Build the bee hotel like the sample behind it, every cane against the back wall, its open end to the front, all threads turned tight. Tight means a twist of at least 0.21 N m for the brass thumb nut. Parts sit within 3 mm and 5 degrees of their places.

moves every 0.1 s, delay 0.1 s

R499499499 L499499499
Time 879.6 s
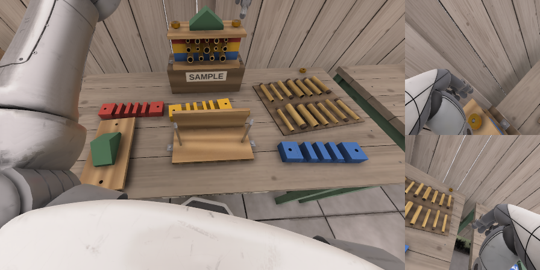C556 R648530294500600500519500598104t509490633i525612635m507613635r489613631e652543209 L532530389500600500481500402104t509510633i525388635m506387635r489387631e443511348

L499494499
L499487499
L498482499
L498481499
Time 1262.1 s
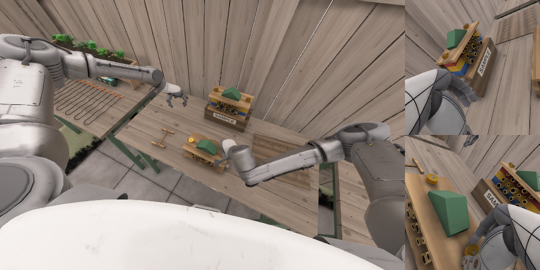C556 R527661331499600500490500599009t516535633i518570635m507549567r489546561e615584303 L463642404501600500405501470059t512487634i526412635m507412635r489456572e393546338

R501499499500500500500t504538482
Rt504538482
Rt504538482
Rt504538482
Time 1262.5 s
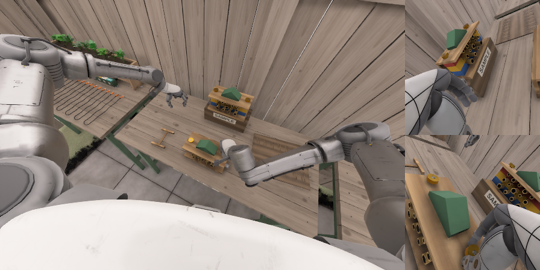C556 R526661331499600500489500599008t516535633i517570635m507549567r489546561e615584303 L463642404500600500405501470059t512487634i526412635m507412635r489456572e393546338

R501499499500500500500t504538482
Rt504538482
Rt504538481
Rt504538481
Rt503534485i506463482
Rt501517495i502482494
Rt500499500i500501500
hold
Ri500501500
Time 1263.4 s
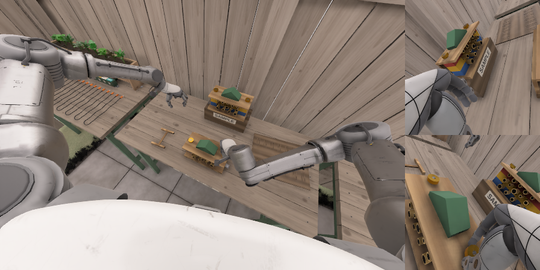C556 R526661331499600500488500599010t516533634i518570635m507549567r489546561e615583303 L463642404500600500405501470059t512487634i526412635m507412635r489456572e393546338

Rt500500499i500501500
Rt500499500i500501500
Rt499495500i499505500m500499502r500499502
Rt499493501i499506500m500499506r500498505
Rt499495501i499506500r500497507
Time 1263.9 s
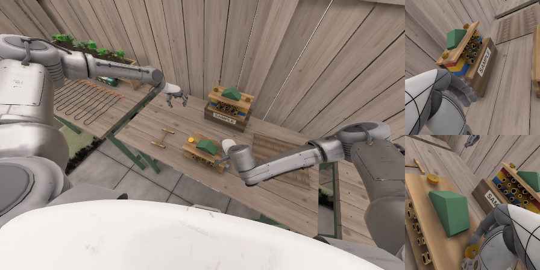C556 R526661331499600500489500599014t515531633i518573635m507549568r489546561e615584303 L463642404500600500405501470059t512487634i526412635m507412635r489456572e393546338

Ri499502500m500500507r500498507
Ri500499500m500500506r500499506
Ri500498500m500500506
Ri500497500m500500502
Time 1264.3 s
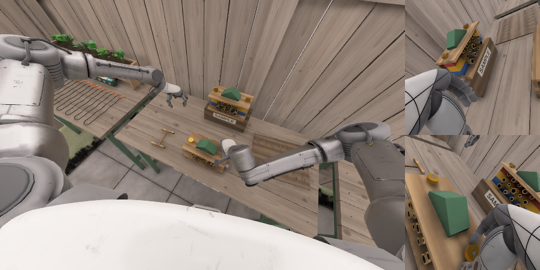C556 R526661331499600500489500599021t514526634i516578635m507548576r489543569e615584303 L463642404500600500405501470059t512487634i526412635m507412635r489456572e393546338

Rm500500502
hold
hold
Rm500500501
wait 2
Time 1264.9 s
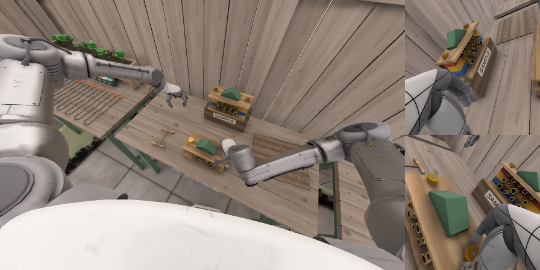C556 R526661331499600499489500599020t514526634i517576635m507547580r489543571e615584303 L463642404500600500405501470059t512487634i526412635m507412635r489456572e393546338

hold
hold
hold
hold
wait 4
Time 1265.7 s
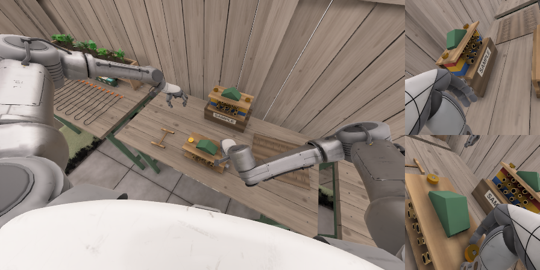C556 R526661331499600500489500599020t514526634i517576635m507547580r489543571e615584303 L463642404500600500405501470059t512487634i526412635m507412635r489456572e393546338

hold
hold
hold
hold
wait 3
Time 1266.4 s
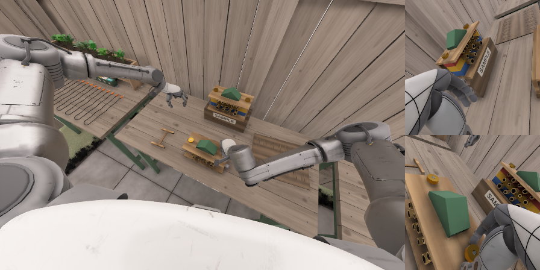C556 R526661331499600500489500599020t514526634i517576635m507547580r489543571e615584303 L463642404500600500405501470059t512487634i526412635m507412635r489456572e393546338

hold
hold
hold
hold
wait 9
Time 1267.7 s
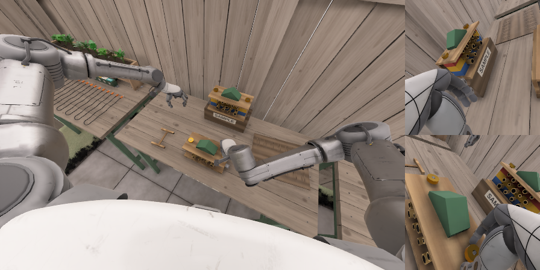C556 R526661331499600499489500599020t514526634i517576635m507547580r489543571e615584303 L463642404500600500405501470059t512487634i526412635m507412635r489456572e393546338

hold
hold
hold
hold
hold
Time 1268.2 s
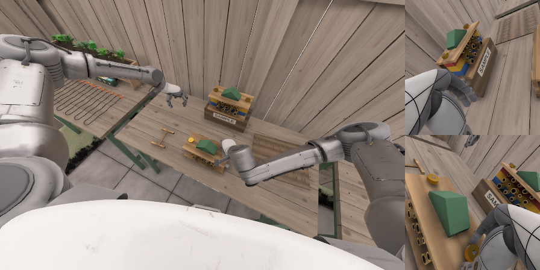C556 R526661331499600500489500599020t514526634i517576635m507547580r489543571e615584303 L463642404500600500405501470059t512487634i526412635m507412635r489456572e393546338

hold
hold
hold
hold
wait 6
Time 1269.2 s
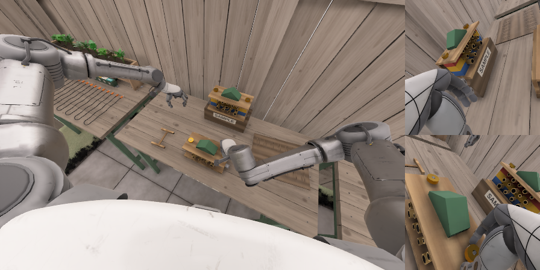C556 R526661331499600500489500599020t514526634i517576635m507547580r489543571e615584303 L463642404500600500405501470059t512487634i526412635m507412635r489456572e393546338

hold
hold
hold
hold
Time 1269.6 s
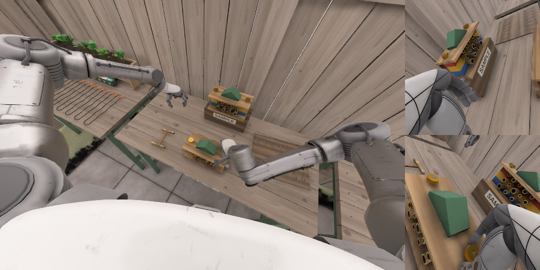C556 R526661331499600500489500599020t514526634i517576635m507547580r489543571e615584303 L463642404500600500405501470059t512487634i526412635m507412635r489456572e393546338

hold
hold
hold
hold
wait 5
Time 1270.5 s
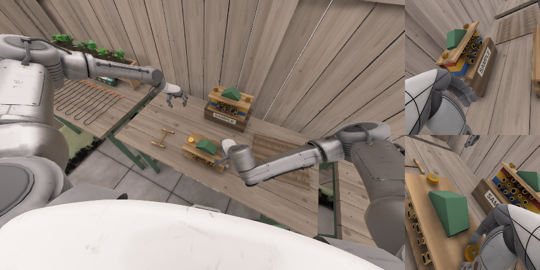C556 R526661331499600500489500599020t514526634i517576635m507547580r489543571e615584303 L463642404500600500405501470059t512487634i526412635m507412635r489456572e393546338

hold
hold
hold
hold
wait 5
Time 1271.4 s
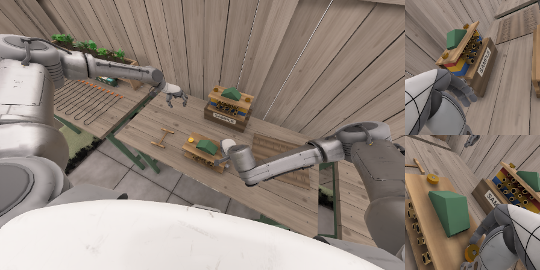C556 R526661331499600500489500599020t514526634i517576635m507547580r489543571e615584303 L463642404500600500405501470059t512487634i526412635m507412635r489456572e393546338

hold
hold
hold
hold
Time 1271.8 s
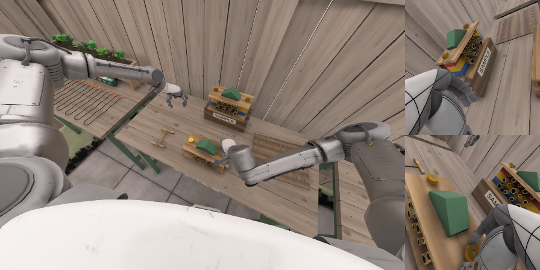C556 R526661331499600500489500599020t514526634i517576635m507547580r489543571e615584303 L463642404500600500405501470059t512487634i526412635m507412635r489456572e393546338

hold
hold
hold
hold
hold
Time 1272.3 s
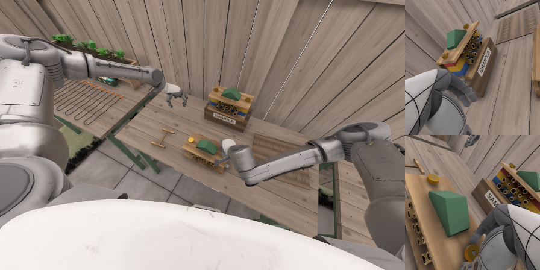C556 R526661331499600500489500599020t514526634i517576635m507547580r489543571e615584303 L463642404500600500405501470059t512487634i526412635m507412635r489456572e393546338

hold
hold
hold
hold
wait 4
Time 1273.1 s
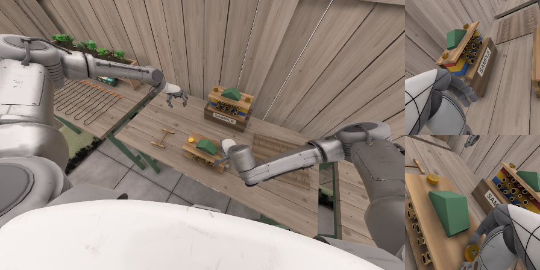C556 R526661331499600500489500599020t514526634i517576635m507547580r489543571e615584303 L463642404500600500405501470059t512487634i526412635m507412635r489456572e393546338

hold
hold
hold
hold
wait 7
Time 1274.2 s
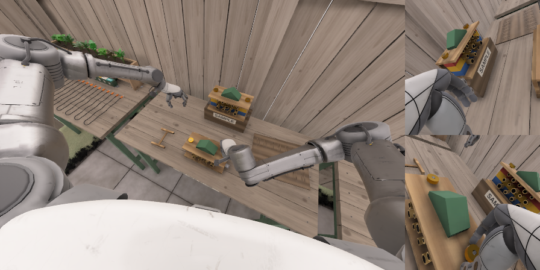C556 R526661331499600500489500599020t514526634i517576635m507547580r489543571e615584303 L463642404500600500405501470059t512487634i526412635m507412635r489456572e393546338

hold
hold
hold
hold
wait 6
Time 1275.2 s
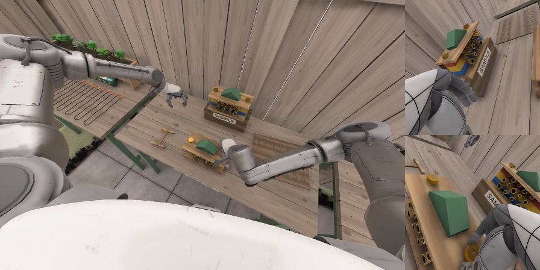C556 R526661331499600500489500599020t514526634i517576635m507547580r489543571e615584303 L463642404500600500405501470059t512487634i526412635m507412635r489456572e393546338

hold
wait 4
R503488499500503499500
R505476499t500499500i500502500
R503463496e504479506
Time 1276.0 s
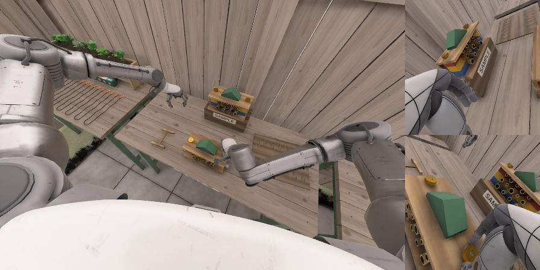C556 R527658331499600500491500600020t514526634i517576635m507547580r489543571e615583303 L463642404500600500405501470059t512487634i526412635m507412635r489456572e393546338

R498457491e501475510
R494460486t500496500i500503500e497479511
R492469482t500498500i500501500
R492479483t499495500i499504500
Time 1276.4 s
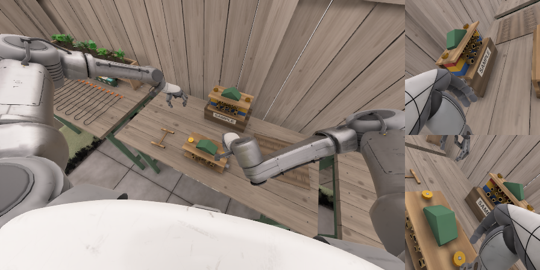C556 R526642327499600500492500600024t514523634i517578635m507547580r489543571e616575306 L463642404500600500405501470059t512487634i526412635m507412635r489456572e393546338

R494485487t499496500i499504500
R494488489i500504500e496508500
R493488489t500501500i500499500e498552477
R491489489501499500500t500498500i500502500e491599448
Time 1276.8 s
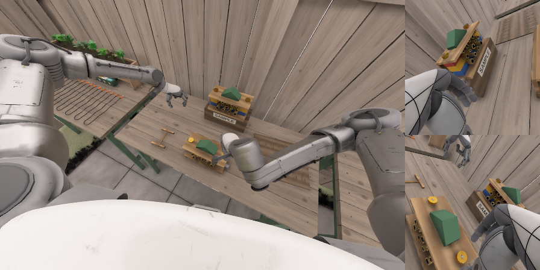C556 R523636323500600500491500600030t513519634i516583635m507547580r489543571e613575308 L463643404500600500405501470059t512487634i526412635m507412635r489456572e393546338

R497490490t499496500i500504500e476618427
R501491491e464598431
R501493491e459569445
R498492492e456550458
